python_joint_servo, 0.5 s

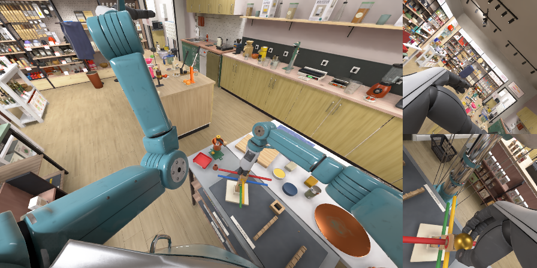R joints 57 23 -66 67 77 -88 -105, 464 -160 291, 27 -16 -95, -74 59 -31, 26, tips 15 26 124, 24 68 125, 6 66 125. L joints 55 -24 8 114 -44 -67 84, 569 267 835, 99 -15 5, -15 -99 0, 96, tips 15 12 123, 21 -106 124, 4 -106 125. Torso joints 690. Base. Camera 92 10 852, 72 9 -69, 13 -99 0
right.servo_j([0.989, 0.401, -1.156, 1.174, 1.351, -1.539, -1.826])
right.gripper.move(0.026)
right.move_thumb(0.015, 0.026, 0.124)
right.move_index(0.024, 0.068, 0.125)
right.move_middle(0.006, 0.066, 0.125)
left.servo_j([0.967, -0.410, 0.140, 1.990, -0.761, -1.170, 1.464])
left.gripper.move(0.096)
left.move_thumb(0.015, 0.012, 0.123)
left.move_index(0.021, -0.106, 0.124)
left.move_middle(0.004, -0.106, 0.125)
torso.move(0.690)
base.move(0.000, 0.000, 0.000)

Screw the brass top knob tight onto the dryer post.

right.servo_j([0.853, 0.503, -1.037, 1.407, 1.086, -1.284, -0.614])
right.gripper.move(0.010)
right.move_thumb(0.019, 0.057, 0.113)
right.move_index(0.021, 0.051, 0.120)
right.move_middle(0.005, 0.053, 0.120)
left.servo_j([0.967, -0.410, 0.140, 1.989, -0.762, -1.169, 1.465])
